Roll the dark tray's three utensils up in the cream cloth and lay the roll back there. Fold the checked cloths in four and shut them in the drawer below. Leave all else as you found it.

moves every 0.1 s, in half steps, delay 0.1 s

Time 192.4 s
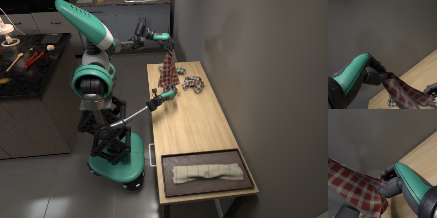C545 R510706518512500599599500488017t515528624i521560626m504560625r488561622l472563609e406724436 L509647536551586497414551506000t517462624i521448626m505451626r487453622l472451609e448670606

Rt500505500i500494500m500495500r500495500l500495500
Rt500505500i500494500m500495500r500495500l501495500
Rt500505500m500495500r500495500l501495500
Rt500505500r500496500
Rt500505500r500497500
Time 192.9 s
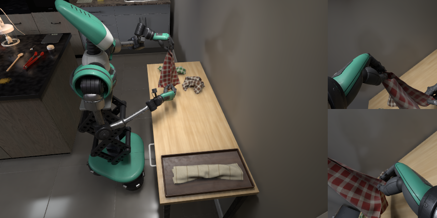C545 R510706518512500599599500488001t515536624i521551626m504552626r487553622l473555609e406724436 L509647536551586497414551506000t517462624i521448626m505451626r487453622l472451609e448670606

Rt500505500i500496499m500495500r500495500l500495500
Rt500506500r500495500
Rt500507500
Rt500507498m500497498
Rt501517493i499490496m500494496
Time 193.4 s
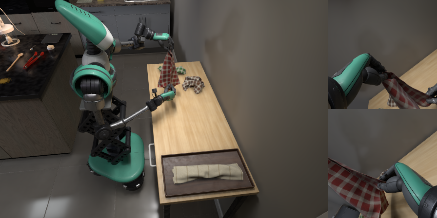C545 R510706518512500599599500488000t515538626i521551626m504550627r487547622l473549609e406724436 L509647536551586497414551506000t517462624i521448626m505451626r487453622l472451609e448670606

Rt503526489i498484494m501491495
Rt503530487i498483493m501490495
hold
hold
hold
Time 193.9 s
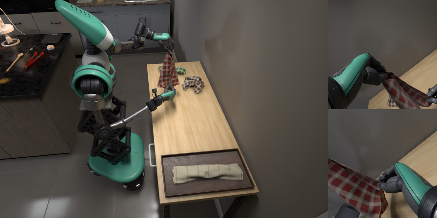C545 R510706518512500599599500488000t516540625i522549625m502546625r487547622l473549609e406724436 L509647536551586497414551506000t517462624i521448626m505451626r487453622l472451609e448670606

hold
hold
hold
hold
hold
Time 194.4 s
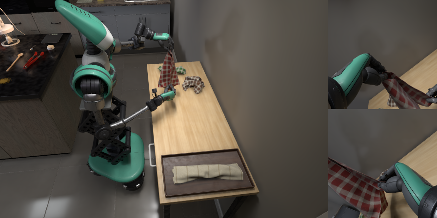C545 R510706518512500599599500488000t515540625i521550625m502546625r487547622l473549609e406724436 L509647536551586497414551506000t517462624i521448626m505451626r487453622l472451609e448670606

hold
hold
hold
hold
R500494491496500500500 L500500500499506502500
R502490481491500500500 L499500502499514502500
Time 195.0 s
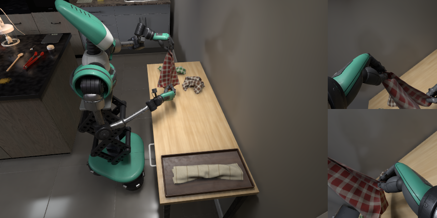C545 R509706518512501599599500488000t515540625i521550625m502546625r487547622l473549609e406724436 L509647536550586497414551506000t517462624i521448626m505451626r487453622l472451609e448670606

R502484470485502500500 L498500504500522500500
R503482464480502500500 L497502501500528500500
R503478460476502500500 L497502501499530502500
R504476460476500500500 L497504501501530503500
R504474460478500499500 L499506502501530503500
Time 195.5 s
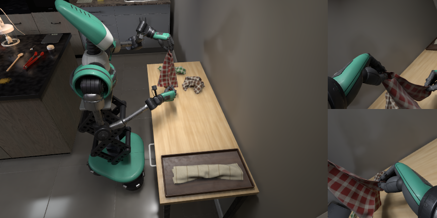C545 R510702510513517598599498487000t515541625i521550625m502546625r487547622l473549609e406724434 L508648536547587486417549525000t517462624i521448626m505451626r487453622l472451609e443673610

R503474460478502499500 L500506500499530502500
R503472460477502498500 L498508499499530502500
R501472463477500498500 L497508501499530502500e477506516
R501472463478500499500 L497508501500530500500
R501472463478502501500 L498508499500530500500
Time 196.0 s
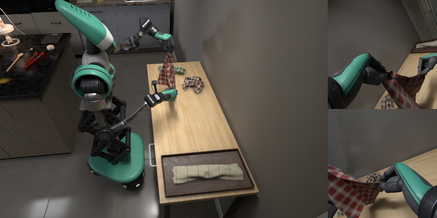C545 R511696500514535592599494487000t515541625i522550626m502546625r487547622l473549609e411722428 L507650536541588475426548546000t517462624i521448626m505451626r487453622l472451609e437675614

R501472463478502501500 L499510497501530503500
R501470463478502499500 L499510497501530503500
R499468462480500496500 L497510497503530503500
R499468462481500494500 L498512495504530502500
R498466464481502494500 L497512492505530502500
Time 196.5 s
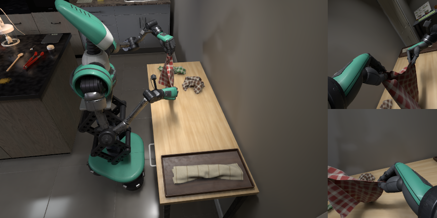C545 R512689489516552584599490487000t515541625i522550626m502546625r487547622l473549609e418718421 L507653535531589466440546565000t517462624i521448626m505451626r487453622l472451609e436677614

R498466464481502494500 L498514490505530502500
R498464466481502494500 L498516490505530502500
R498464466483500495500 L497518488505530502500
R498462466483500495500 L496520485505530502500
R496462465483502495500 L497522481505530502500
